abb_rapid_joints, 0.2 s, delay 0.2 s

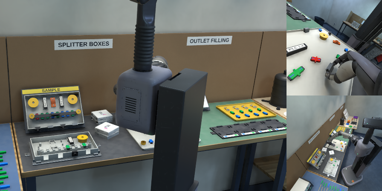R joints 77 73 61 69 104 93 35, 272 -484 29, -22 -30 -93, -82 57 0, 13, tips 13 20 104, 13 54 105, 6 38 53, -8 35 48. Torso joints 834. Base. Camera -486 1126 857, 40 -85 -36, -89 -44 6
MoveAbsJ [77.5,72.6,60.7,68.9,104.2,92.7,34.5], vmax, fine, tool0;
g_MoveTo 13.1;
Set_thumb [12.8,20.3,103.8];
Set_index [12.6,54.2,105.0];
Set_middle [5.7,37.8,52.9];
Set_ring [-8.2,35.4,47.5];
Set_torso [834.0];
Set_base [0.0,0.0,0.0];

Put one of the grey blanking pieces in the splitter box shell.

MoveAbsJ [73.3,57.7,54.6,60.1,99.1,100.6,52.7], vmax, fine, tool0;
g_MoveTo 0.0;
Set_thumb [13.5,28.1,102.1];
Set_index [13.2,46.8,103.0];
Set_middle [5.7,37.9,53.0];
Set_ring [-8.2,34.8,47.7];
Set_base [-0.1,-0.2,0.0];
